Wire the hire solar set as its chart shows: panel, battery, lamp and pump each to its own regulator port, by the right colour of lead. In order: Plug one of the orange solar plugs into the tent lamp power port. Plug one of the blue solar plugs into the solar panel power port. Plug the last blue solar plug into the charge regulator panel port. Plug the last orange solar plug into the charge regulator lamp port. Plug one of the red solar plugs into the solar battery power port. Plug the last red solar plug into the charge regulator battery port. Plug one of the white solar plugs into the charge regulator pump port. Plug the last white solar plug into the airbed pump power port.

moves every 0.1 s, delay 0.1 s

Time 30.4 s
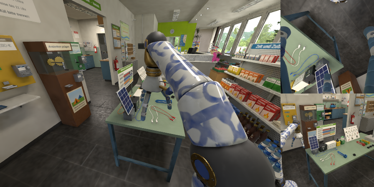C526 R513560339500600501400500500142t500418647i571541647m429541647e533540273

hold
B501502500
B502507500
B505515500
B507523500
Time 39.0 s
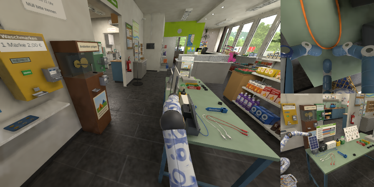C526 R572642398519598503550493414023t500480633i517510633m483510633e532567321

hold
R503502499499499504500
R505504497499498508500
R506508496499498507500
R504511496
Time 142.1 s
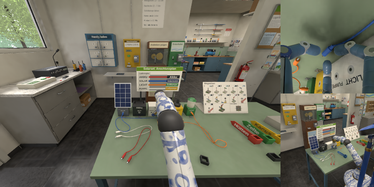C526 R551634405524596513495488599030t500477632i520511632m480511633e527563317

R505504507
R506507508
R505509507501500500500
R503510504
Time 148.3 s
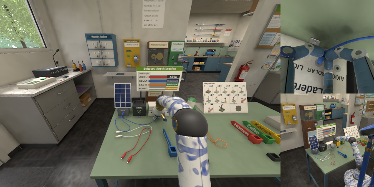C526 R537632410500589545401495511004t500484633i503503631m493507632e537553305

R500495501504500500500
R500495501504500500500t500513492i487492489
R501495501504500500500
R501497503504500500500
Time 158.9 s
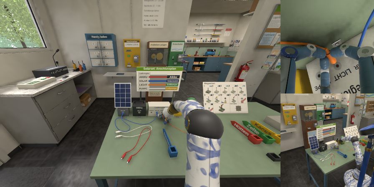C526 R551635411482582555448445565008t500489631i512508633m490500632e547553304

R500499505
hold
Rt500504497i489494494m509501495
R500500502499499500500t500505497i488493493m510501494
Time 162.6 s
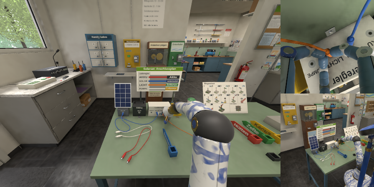C526 R551630415482573566446436555008t500487631i512507635m492496630e550551301

R501498508
hold
R501498508
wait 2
R500498504
R500498501
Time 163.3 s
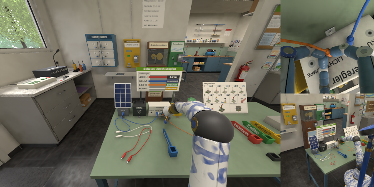C526 R551629415482573566446437555008t500487631i512507635m492496630e550551300

R500498498
R500498496
R500498496
Rm514498491
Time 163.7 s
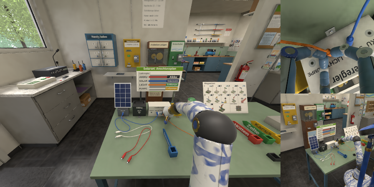C526 R551629413482572567446436555006t500489631i511509635m492497631e550550298

Rt500504496i489490488m508501494
Rt500495500i500497494m497507499
Rt500488502i508501497m489512502
Rt500487502i509502498m488513502
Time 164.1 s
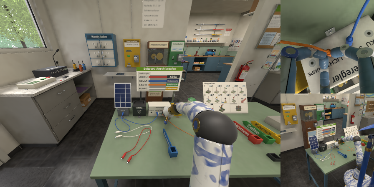C526 R551629413482572567446436555007t500489631i511509634m491498630e550550298

Rt500489501i509504500m490510502
Rt500493500i504502500m495505501
Ri501501501m496504502
Rm496504502
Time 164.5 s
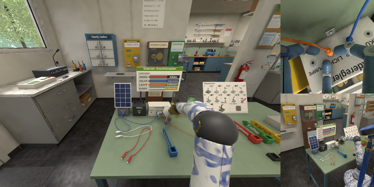C526 R551629412482572567446436555029t500475633i520511632m482509631e550550298

R500500499m496505503
R500500497t500500501
R499499494t500501501m496504503
R499500491t500502501m497503502
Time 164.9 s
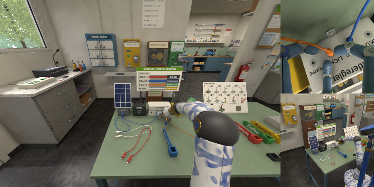C526 R551629412482572567446436555032t500474633i520512633m480512633e550549297

Rt500502500m500499500
R500500498t500502500m502498499
Rt500502499
Rt500502499
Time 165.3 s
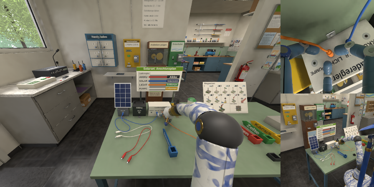C526 R551629409482572567446436555032t500476633i520512633m479513634e550548295

R500499499m501499499
R502494494
R503488488500499499500
R500484482499495496500
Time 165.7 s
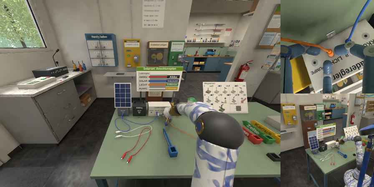C526 R551628408482572567446436555030t500477633i520512633m480512633e550548294

R496483477498489492500
R488486471497482487500
R481489466496476483500
R474494464495473482500
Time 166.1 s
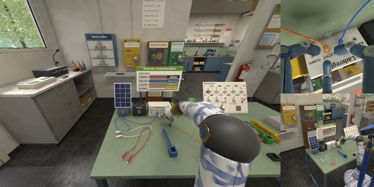C526 R549622398481576562431444546029t500478632i520512633m480511633e546544285

R471497464495472483500
R469499464495471484500
R468500464494470485500
R468500465494469487500
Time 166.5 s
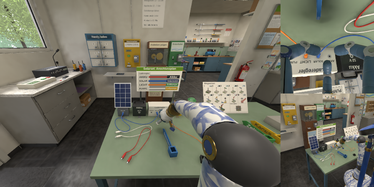C526 R537620382479585549406468515029t500478632i520512633m480511633e541540276

R467501465494469488500
R467500465494468489500
R467500465494468491500
R468501465495467492500
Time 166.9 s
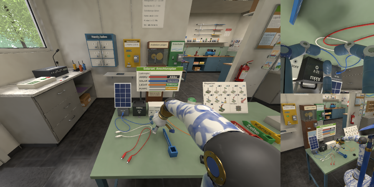C526 R523620367477592532405486473029t500478632i520512633m480511633e538539269

R467501465495467494500
R468500465495467495500
R468501465495466496500
R468505465495467498500
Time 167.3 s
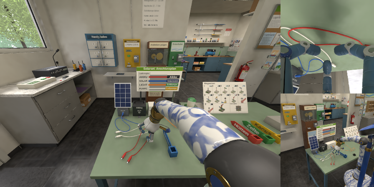C526 R509621351476596514427492432029t500478632i520512633m480511633e535539265

R468509466495467500500
R472514470495466501500
R477518475496468502500
R483520482497474502500
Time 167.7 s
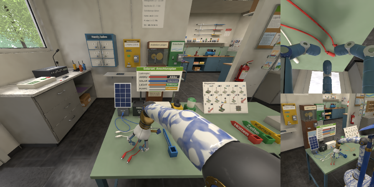C526 R496625337476597496469488406029t500478632i520512633m480511633e534539266

R489520488498481502500
R494516493499490502500
R496510495
R498505498
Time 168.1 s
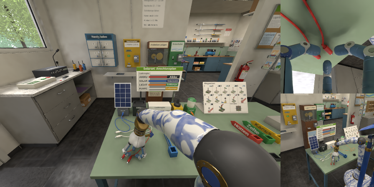C526 R490633330476596486497485401029t500478632i520512633m480511633e534540271

hold
hold
hold
hold
R496502499
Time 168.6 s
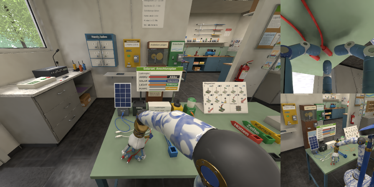C526 R490634330476596486498485401029t500478632i520512633m480511633e534540271

R492504498
R491507498
R492510499500499500500
R495510499
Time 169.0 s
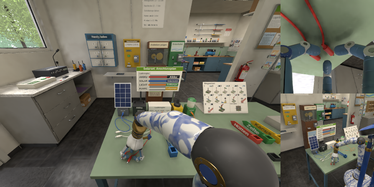C526 R487636329476596486497485401029t500478632i520512633m480511633e534540273

R498508499t500502500i497498500m502499500
R500505500t500504500i495497500m504497500
Rt500504500
R500501500t500504500i495497499m504497500
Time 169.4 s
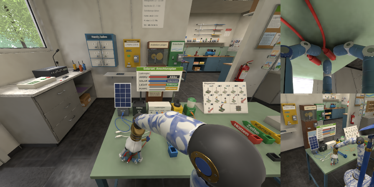C526 R486640329476596486498485401025t500479632i517510633m482511633e533540275

R500502500t500504500i495497500m505498500
Rt500504500m505498500
R500502499t500504500i500499500m501500500
Rt500501499i498498498m503499498
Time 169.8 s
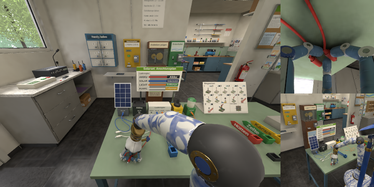C526 R486640329476596486498485401016t500483633i513508633m486508633e533540275

R500502499t500503498i494496496m507497496
Rt500505496i490494494m510495494
Rt500507496i489494493m511495493
Rt500506497
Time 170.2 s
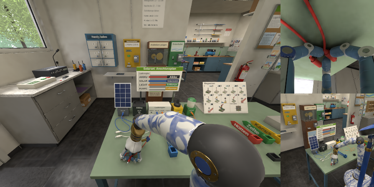C526 R486641329476596486498485401013t500485632i513507632m487505632e533540275

hold
R500501500
Ri490493494
R500498500
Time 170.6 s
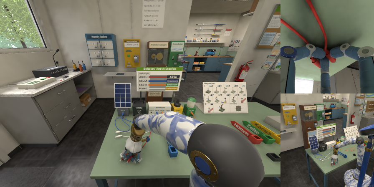C526 R486641329476596486498485401010t500488630i512508632m488501631e533540276

R500493499t500504499i490493494
R500486500500505499500t500504498m509501495
R500480501500512498500
R501475506500520496500
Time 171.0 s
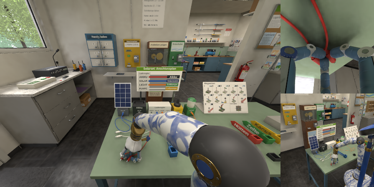C526 R486638329476596486495485401009t500488631i511508632m488500631e533540273

R503471512500528495500i490492493
R505474522501532495500
R506482532502534496500
R507491539503534497500
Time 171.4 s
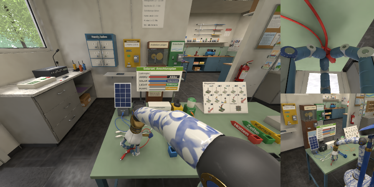C526 R487626335479598496457487410009t500488631i511508632m488500631e533539268

R508496540504534498500
R508499540504534500500
R508501541505534501500
R508502541505534502500
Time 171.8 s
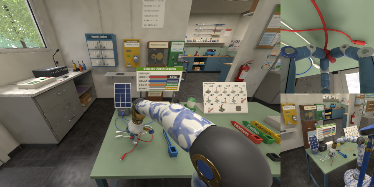C526 R491624352483598510418492443009t500488631i511508632m488500631e533540275

R508502541506534503500
R508502541507534504500
R508502541507534505500
R508502541507533507500
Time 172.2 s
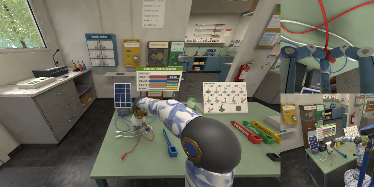C526 R495624371488596525401490490009t500488631i511508632m488500631e533542283

R508503541508533508500
R507505540508533509500
R506508540508532510500
R505511538508531511500
